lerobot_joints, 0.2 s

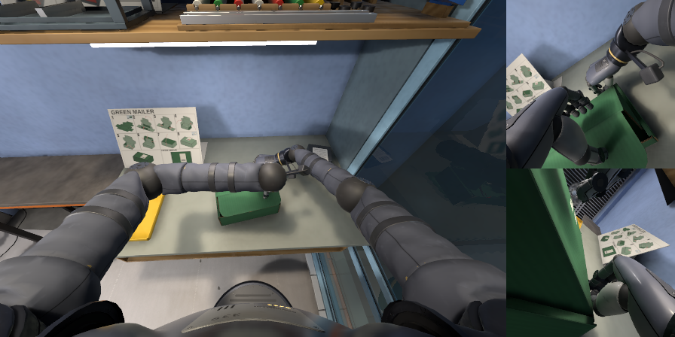R joints 58 10 -72 30 -51 60 79, 620 -13 64, 4 37 -93, 2 93 37, 0, tips 14 42 123, 21 51 126, 5 50 125, -13 51 122, -27 53 109. L joints 66 10 -87 105 30 -104 101, 479 -33 184, 1 0 -100, -97 -25 -1, 69, tips 14 -4 124, 21 -87 125, 4 -88 125, -13 -88 121, -27 -90 109. Torso joints 797. Base. Head 0 50. Camera 127 0 704, 64 0 -77, 0 -100 0
{"right_j1.pos": 57.8, "right_j2.pos": 10.2, "right_j3.pos": -72.0, "right_j4.pos": 30.4, "right_j5.pos": -50.7, "right_j6.pos": 59.9, "right_j7.pos": 79.5, "right_grip.pos": 0, "right_thumb_x.pos": 13.9, "right_thumb_y.pos": 42.1, "right_thumb_z.pos": 123.4, "right_index_x.pos": 21.3, "right_index_y.pos": 51.4, "right_index_z.pos": 125.6, "right_middle_x.pos": 4.6, "right_middle_y.pos": 50.1, "right_middle_z.pos": 124.9, "right_ring_x.pos": -12.6, "right_ring_y.pos": 50.6, "right_ring_z.pos": 122.0, "right_little_x.pos": -27.5, "right_little_y.pos": 53.0, "right_little_z.pos": 109.0, "left_j1.pos": 65.9, "left_j2.pos": 10.5, "left_j3.pos": -87.5, "left_j4.pos": 104.8, "left_j5.pos": 30.0, "left_j6.pos": -103.7, "left_j7.pos": 101.4, "left_grip.pos": 72, "left_thumb_x.pos": 14.5, "left_thumb_y.pos": -3.8, "left_thumb_z.pos": 124.2, "left_index_x.pos": 21.2, "left_index_y.pos": -87.4, "left_index_z.pos": 125.4, "left_middle_x.pos": 3.9, "left_middle_y.pos": -87.5, "left_middle_z.pos": 125.3, "left_ring_x.pos": -12.5, "left_ring_y.pos": -88.1, "left_ring_z.pos": 121.5, "left_little_x.pos": -27.1, "left_little_y.pos": -90.2, "left_little_z.pos": 108.8, "t1.pos": 797.0, "forward.pos": 0.0, "left.pos": 0.0, "turn_left.pos": 0.0, "pan.pos": -0.1, "tilt.pos": 50.1}

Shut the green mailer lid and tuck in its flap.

{"right_j1.pos": 57.7, "right_j2.pos": 10.3, "right_j3.pos": -71.9, "right_j4.pos": 30.5, "right_j5.pos": -50.6, "right_j6.pos": 59.7, "right_j7.pos": 79.4, "right_grip.pos": 0, "right_thumb_x.pos": 15.3, "right_thumb_y.pos": 44.5, "right_thumb_z.pos": 123.1, "right_index_x.pos": 20.9, "right_index_y.pos": 49.1, "right_index_z.pos": 124.8, "right_middle_x.pos": 4.6, "right_middle_y.pos": 49.4, "right_middle_z.pos": 124.5, "right_ring_x.pos": -12.6, "right_ring_y.pos": 50.5, "right_ring_z.pos": 122.0, "right_little_x.pos": -27.5, "right_little_y.pos": 52.5, "right_little_z.pos": 108.9, "left_j1.pos": 65.9, "left_j2.pos": 9.8, "left_j3.pos": -90.2, "left_j4.pos": 105.6, "left_j5.pos": 25.3, "left_j6.pos": -104.7, "left_j7.pos": 103.4, "left_grip.pos": 70, "left_thumb_x.pos": 15.4, "left_thumb_y.pos": -5.3, "left_thumb_z.pos": 124.4, "left_index_x.pos": 21.1, "left_index_y.pos": -87.3, "left_index_z.pos": 125.4, "left_middle_x.pos": 3.9, "left_middle_y.pos": -87.8, "left_middle_z.pos": 125.3, "left_ring_x.pos": -12.5, "left_ring_y.pos": -87.1, "left_ring_z.pos": 121.5, "left_little_x.pos": -27.1, "left_little_y.pos": -89.2, "left_little_z.pos": 108.8, "t1.pos": 796.9, "forward.pos": 0.0, "left.pos": 0.0, "turn_left.pos": 0.0, "pan.pos": -0.1, "tilt.pos": 50.1}
